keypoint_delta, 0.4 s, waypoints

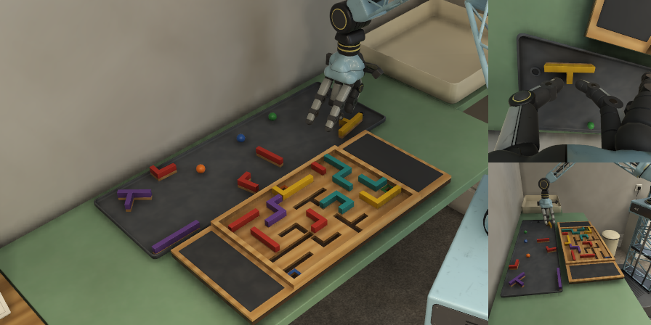R 196 1170 1725, -5 100 -7, -62 -9 -78, 21, tips 0 -23 176, 30 124 157, 0 21 178, -30 124 157. Base. Camera 1231, -4 61 79, 100 7 0

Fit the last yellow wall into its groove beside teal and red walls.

R499517498498501496503501503t500501500i500500500m500500500r500499500 B500500500
